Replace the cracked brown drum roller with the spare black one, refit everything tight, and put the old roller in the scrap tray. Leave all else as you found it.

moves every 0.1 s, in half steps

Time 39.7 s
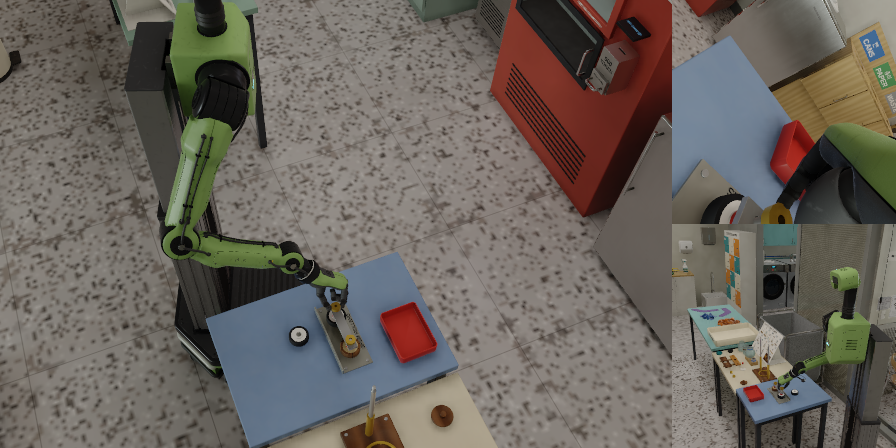C555 R500945493511591459597500526010t516529624i516565626m507544563r490542556e406870500

R479478465506510501500
R461510436508514502500
R453534418508516502500
R450544411508518502500
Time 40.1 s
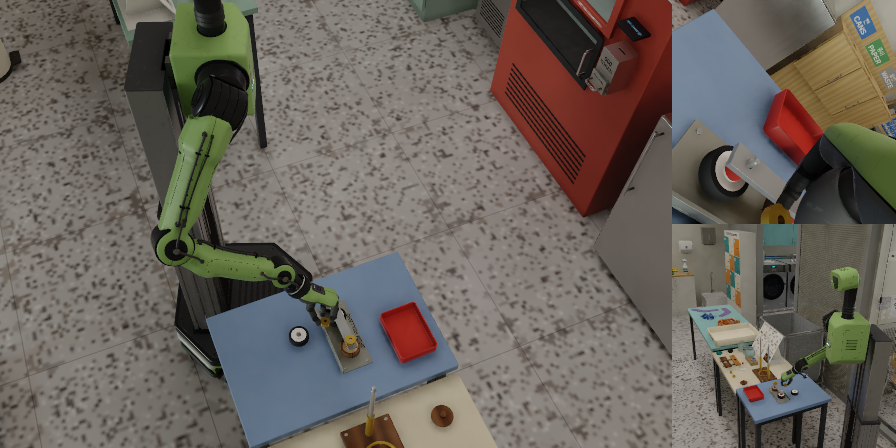C555 R493947482506592463598500518011t516529624i516564626m507544563r490543556e405862490

R450548411510522502500
R451550415510526500500
R463554436508524500500
R478554460504518499500
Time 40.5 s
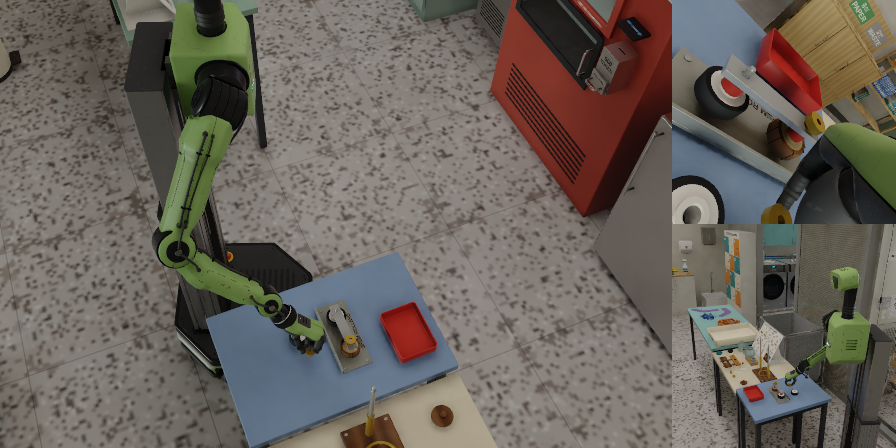C555 R482959465500595469600500499011t515529624i516564626m507544563r490543556e406861488

R494546482502512500500
R501532494500506500500
R502516500
R500506500
